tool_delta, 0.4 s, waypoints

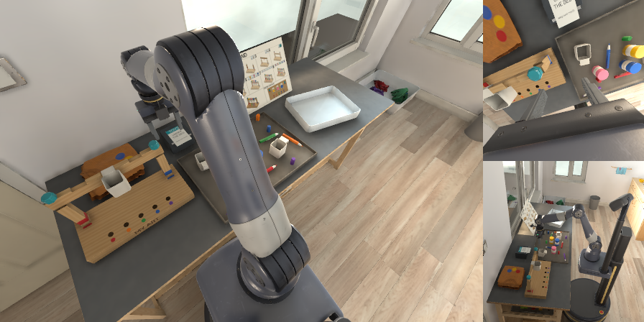R -243 497 497, 5 100 -4, 84 -2 55, 71. Base. Camera 784, 0 80 60, 100 0 0

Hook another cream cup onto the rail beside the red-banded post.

R513577581499499501500 B500500500
